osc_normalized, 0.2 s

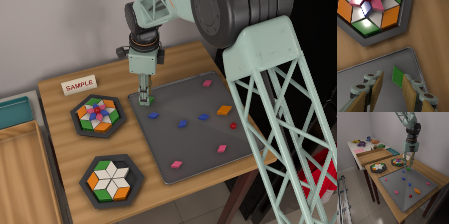R 918 66 69, -2 1 -100, 89 -46 -2, 40. Camera 184 319 1026, 53 -25 -81, -38 -92 4

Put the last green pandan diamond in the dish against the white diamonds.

[0.056, -0.033, -0.010, 0.007, 0.008, -0.008, 0.54]
